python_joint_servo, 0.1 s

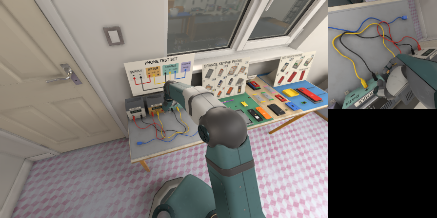R joints -63 40 80 48 -108, 373 537 92, 67 5 -74, -73 24 -64, 12, tips 18 28 106, 17 66 108, 7 44 74. Torso joints 473. Base. Head 46 52. Camera -8 227 696, 43 44 -79, 72 -70 0
arm.servo_j([-1.102, 0.707, 1.390, 0.831, -1.886])
arm.gripper.move(0.012)
arm.move_thumb(0.018, 0.028, 0.106)
arm.move_index(0.017, 0.066, 0.108)
arm.move_middle(0.007, 0.044, 0.074)
torso.move(0.473)
base.move(0.000, 0.000, 0.000)
head.move(0.802, 0.909)

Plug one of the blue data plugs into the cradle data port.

arm.servo_j([-1.103, 0.707, 1.390, 0.830, -1.885])
arm.gripper.move(0.013)
arm.move_thumb(0.018, 0.028, 0.107)
arm.move_index(0.017, 0.067, 0.108)
base.move(0.000, 0.000, -0.004)
